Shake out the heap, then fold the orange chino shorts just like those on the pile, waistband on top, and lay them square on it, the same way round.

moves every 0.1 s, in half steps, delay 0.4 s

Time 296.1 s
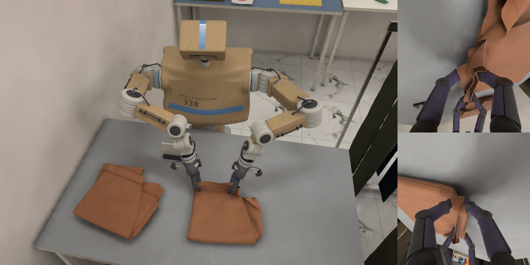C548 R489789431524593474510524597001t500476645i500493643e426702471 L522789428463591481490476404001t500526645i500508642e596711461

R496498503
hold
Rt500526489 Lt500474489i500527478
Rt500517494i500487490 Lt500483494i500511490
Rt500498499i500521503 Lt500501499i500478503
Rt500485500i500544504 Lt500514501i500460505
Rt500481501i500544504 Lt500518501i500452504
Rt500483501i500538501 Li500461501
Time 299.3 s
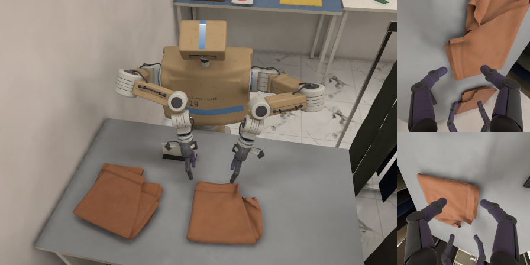C548 R482763433512593466510533594066t500458646i500541646e426684480 L524766430471591471490467406066t500542646i500459647e596696466

R486476493 L503480495499500497500e492482507
Le495494502
hold
hold
hold
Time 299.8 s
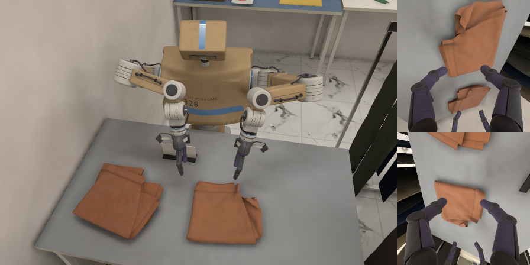C548 R474749429505594466510534594066t500458646i500541646e427677486 L527754426475592469490466407066t500542646i500459647e593688469

hold
R498498504
L497496501
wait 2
L498498504
hold
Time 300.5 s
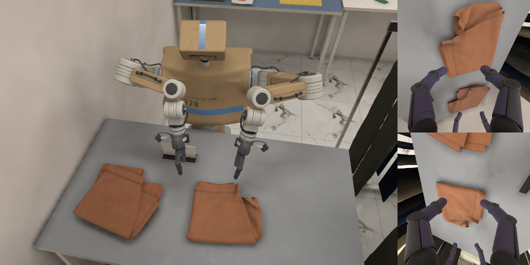C548 R474748429505594465510534593066t500458646i500541646e427677486 L527753426476592469490466407066t500542646i500459647e593687470

R495500502499504497500t500488500i500512500
R485502499499510497500t500475500i500524500
R474504498500518496500t500471500i500532500
R463506497501526494500t500481500
R458510494500532491500
R452512493500534491500t500494500
R449512494500536491500t500495499e474506498
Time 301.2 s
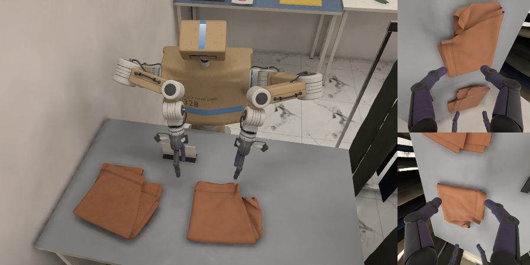C548 R472749428504594465515534593097t500442647i500555647e426677486 L527753426476592469490466407066t500542646i500459647e592687470

R448512491500538491500t500498499e478500502
R448512491500538491500e480500503
R450512492500538491500t500501500e479510498
R449510494500538491500
R449512494500538491500
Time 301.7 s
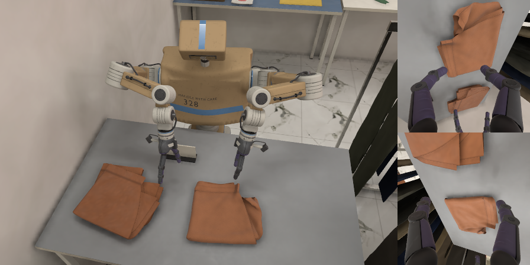C548 R461752426501594465543532585126t500424646i500574646e419679485 L527753426476592469490466407066t500542646i500459647e592686470

R450512492500536491500
R450512492500536491500
R450512492500538491500
R450512492500538491500
R450512492500538491500
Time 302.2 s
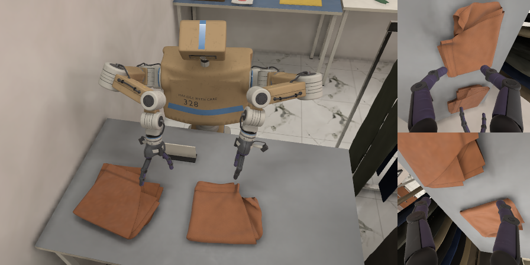C548 R448755423497594465571526565126t500425646i500574646e412681485 L527753426476592469490466407066t500542646i500459647e592687470

R450512492502536492500e488510498
R450510492500536491500e491504500
R450510492500536491500e491504500
R452510493500536491500
R450512492500538491500
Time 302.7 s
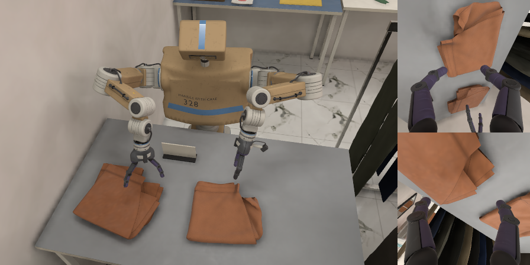C548 R435759420494594467590519538126t500425646i500574646e406685484 L527753426476592469490466407066t500542646i500459647e592686470

R451512490500538491500
R450512492500538491500
R452512493499536493500
R452512493499536493500
R453510491500536491500
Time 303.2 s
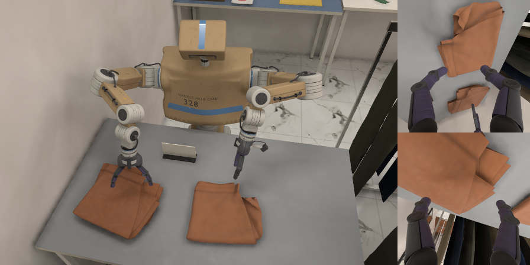C548 R422763418491595471599511506126t500425646i500574646e402687485 L527753426476592469490466407066t500542646i500459647e592686470

R454510492500536491500
R462508496501530494500
R471506496500522496500
R481502497499514497500
hold
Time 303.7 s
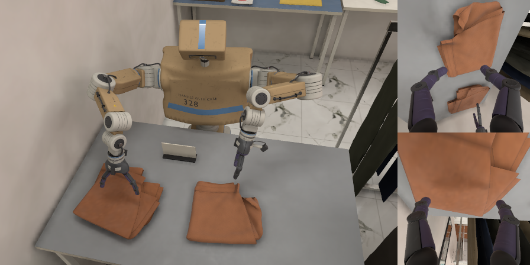C548 R409766415490596474597503474126t500425646i500574646e398692483 L526753426476592469490466407066t500542646i500459647e592686470

R498498504
hold
hold
R504516502
R502536501
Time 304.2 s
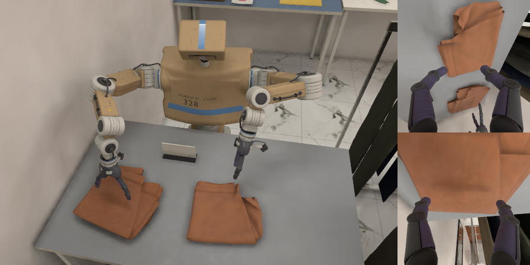C548 R403768414490597476592500460126t500425646i500574646e398694482 L526753426476592469490466407066t500542646i500459647e592686470

R501546503
R500544504
R502538505
R501530503
R501522503
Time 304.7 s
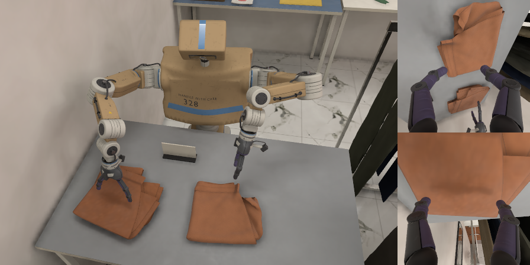C548 R404773413489597476592500461126t500425646i500574646e397696482 L526753426476592469490466407066t500542646i500459647e592686470

R501514503
R501510503e507504495
R501508503
hold
R500504504
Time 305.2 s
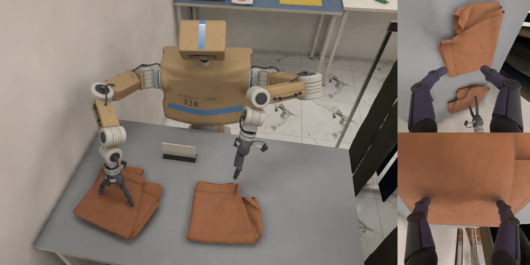C548 R404782414490597476592500461126t500425646i500574646e395701481 L526753426476592469490466407066t500542646i500459647e592686470

Ri500499501
Rt500501501
hold
Ri500498501
hold
R498504504501500498500t500502500
R498502504
R499502506499498497500i500498500
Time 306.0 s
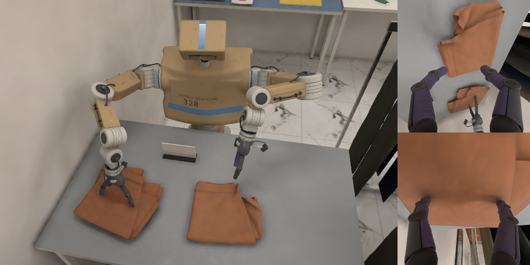C548 R404783413490596476592500460126t500425646i500575647e395701481 L527753426476592469490466407066t500542646i500459647e592687470

R499502511498496499500
R499502515500494500500
R500504518501492498500
R501502521501492498500
R500502522501490498500t500502501
R500502522501490498500
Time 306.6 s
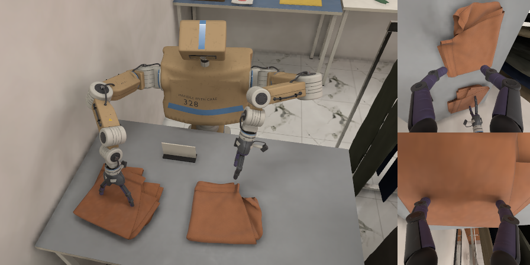C548 R404783414490596475593500462126t500425646i500574646e394701481 L527753426476592469490466407066t500542646i500459647e592687470

R499504524501490498500
R500504522499492497500
R500504522501490498500
R498504521501490498500
R498504521501492498500i500499501
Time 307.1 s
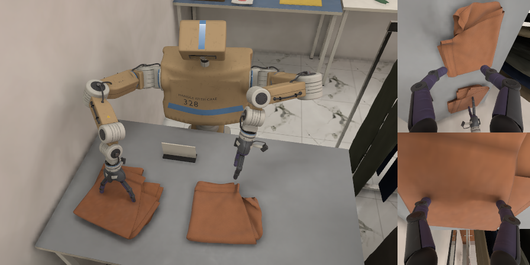C548 R404783418492596475596500470126t500426646i500574646e390700484 L527753426476592469490466407066t500542646i500459647e592686470

R499504520501494498500t500501501
R500504518502494496500i500498502
R499504515502494496500
R498504512
Ri500497501
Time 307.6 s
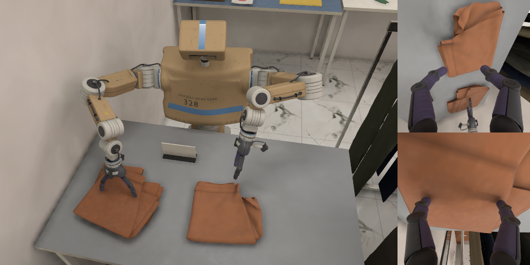C548 R404783422494596474598500478126t500426646i500575646e386700487 L527753426476592469490466407066t500542646i500459647e592686470

R499504506501500498500
Ri500497500
hold
R500502504
R500492504
R498478504498502499500t500503500
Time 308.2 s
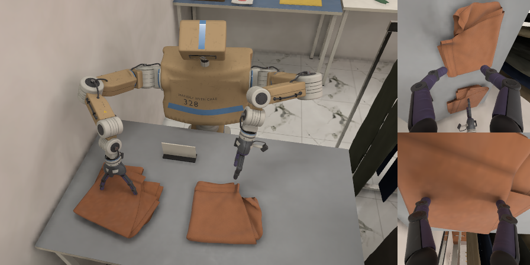C548 R404783424495596474598500482126t500425646i500574647e384700489 L527753426476592469490466407066t500542646i500459647e592686470

R498468499495502502500
R500464496492502503500t500500499i500501500
R499474488492504503500t500498500i500502500
R495488479492508503500t500498500
R491496470491508504500
R488498462491508504500
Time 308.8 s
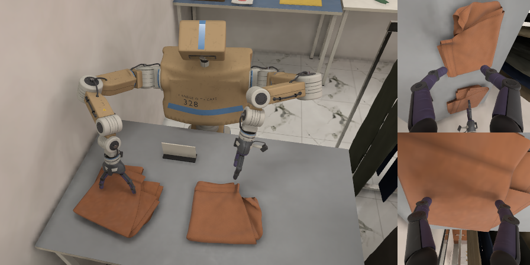C548 R403779424495596473598500481126t500428646i500572647e384699490 L526753426476592469490466407066t500542646i500459647e592686470

R485496454489508503500e522504480
R484496449489508503500e529504474
R482496443489508503500
R481498441489508503500
R480496438489508503500
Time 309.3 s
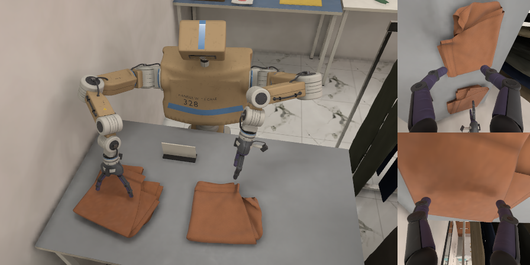C548 R402776417491594466597501476126t500426646i500574647e386698489 L526753426476592469490466407066t500542646i500459647e592686470

R479496437489508503500
R479496440489508503500
R480498442489508503500
R482496448489508503500
R482500452489508503500
